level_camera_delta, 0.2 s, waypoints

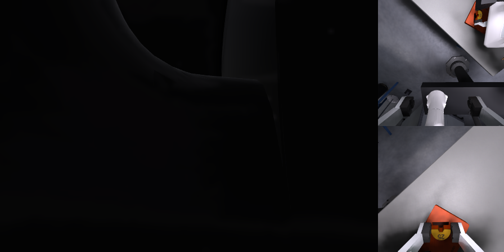R -9 316 625, -38 87 32, 63 -1 78, 28. L -208 121 601, 0 100 0, 72 0 -69, 80. Camera 366, -1 43 90, 100 2 0

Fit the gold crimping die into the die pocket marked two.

R499501499500500500473 L500500500
